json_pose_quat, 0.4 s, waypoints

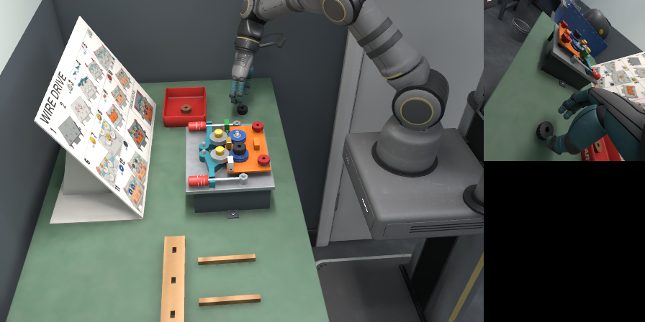R 418 -243 873, 0 0 -100, 50 87 0, 38, tips 12 14 104, 20 65 105, 5 65 105. Base. Camera 507 832 1583, -6 -75 -66, -100 8 0
{"arm": {"position": [0.418, -0.243, 0.873], "rotation": [0.001, -0.258, -0.966, -0.002], "gripper": 0.038, "thumb": [0.012, 0.014, 0.104], "index": [0.020, 0.065, 0.105], "middle": [0.005, 0.065, 0.105]}, "base": [0.000, 0.000, 0.000]}

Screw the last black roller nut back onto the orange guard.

{"arm": {"position": [0.418, -0.242, 0.836], "rotation": [0.001, -0.257, -0.966, -0.001], "gripper": 0.039, "middle": [0.006, 0.065, 0.106]}}
